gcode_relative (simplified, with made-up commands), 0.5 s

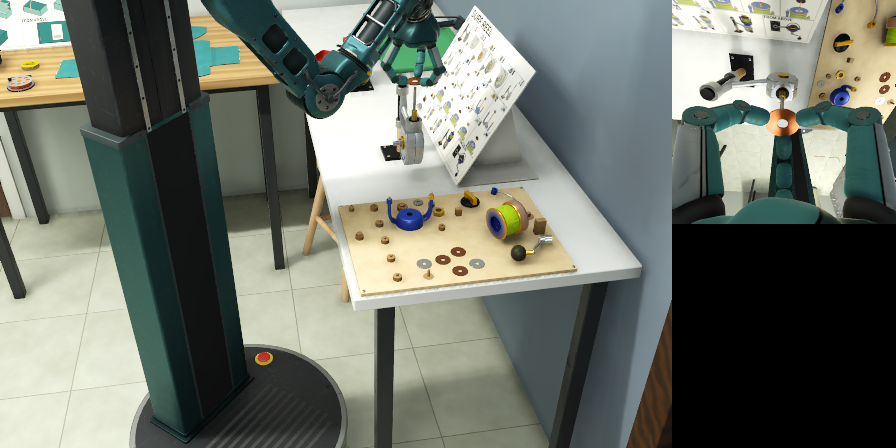R 214 440 237, 0 1 -100, 31 -95 -1, 33, tips 0 -27 136, 20 12 136, -21 12 137. Base. Camera 910 -818 883, -48 66 -57, 82 57 -3

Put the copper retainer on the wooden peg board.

G91 G1 X8.9 Y-75.3 Z-14.9 A0.3 B-0.2 C5.4 S18.8
M100 (thumb) 0.0 -0.1 0.0
M100 (index) 1.0 0.0 1.1
M100 (middle) -1.0 0.0 1.1
